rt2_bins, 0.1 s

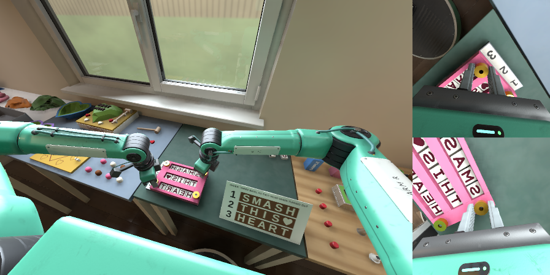R 459 103 59, 5 14 -99, 93 -36 -1, 26. L 374 298 55, 1 -1 -100, 82 58 0, 26. Base. Camera 135 20 585, 71 16 -69, 22 -97 0

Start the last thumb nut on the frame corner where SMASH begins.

0 128 128 128 128 128 128 216 128 128 128 128 128 128 171 128 128 128
